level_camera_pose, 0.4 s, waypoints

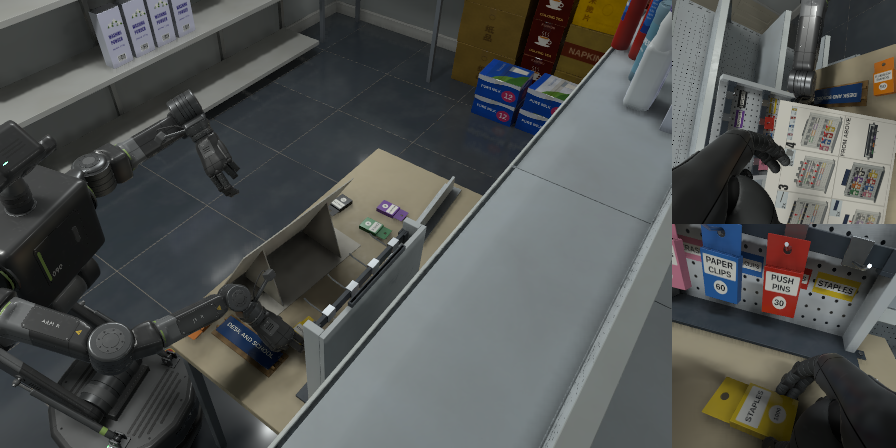R -116 1261 799, 29 91 29, 71 0 -70, 45, tips 15 17 124, 24 77 125, 7 78 125, -10 41 57, -21 41 52. L -282 939 1078, 43 89 18, -26 -7 96, 64, tips 15 -7 124, 24 -86 125, 7 -86 126, -10 -40 66, -21 -39 60. Base. Camera 1279, 0 71 70, 100 0 0
R471815450529591529571500430045t500500500i500500500m500500500r500500500l500500500 L430735520543589518474493596064t500500500i500500500m500500500r500500500l500500500 B500500500

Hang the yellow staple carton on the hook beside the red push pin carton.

R472805449539586534576491436030t501511498i499493499m499494499 L430735520543588518474493596064l501500499 B500499500
